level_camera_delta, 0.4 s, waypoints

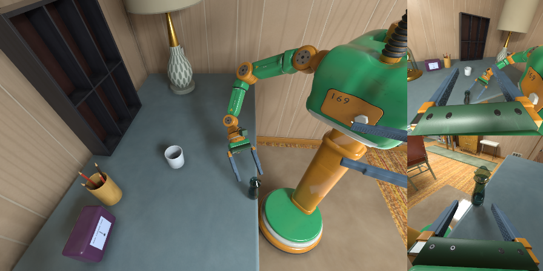R 116 645 378, 24 48 -85, -96 -1 -28, 80. L 271 312 241, -82 11 57, 54 -21 82, 80. Camera 1490, -7 73 68, 100 10 0

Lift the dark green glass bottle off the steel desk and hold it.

R514540427500500501500 L500500499500500500500
